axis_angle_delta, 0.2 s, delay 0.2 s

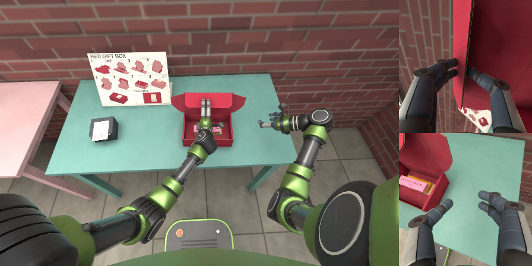R 579 -336 185, 65 27 -71, 38 -93 0, 47, tips 0 -32 146, 12 32 147, -12 32 147. L 667 -55 204, 99 -6 14, 14 0 -99, 10, tips 0 6 141, 12 -21 147, -12 -22 148. Base. Camera 100 -4 906, 50 -2 -86, -4 -100 0

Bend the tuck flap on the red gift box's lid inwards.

right position: 0.0 0.0 0.0; gripper: 4.7; thumb: 0.0 0.0 0.0; index: 0.0 0.0 0.0; middle: 0.0 0.0 0.0
left position: 0.0 0.1 -2.8; rotation: 0.05 1.00 0.02 12.8; gripper: 2.5; thumb: 0.0 1.4 0.4; index: 0.0 -0.3 -0.1; middle: 0.0 0.1 -0.3
base: 0.0 0.0 0.0
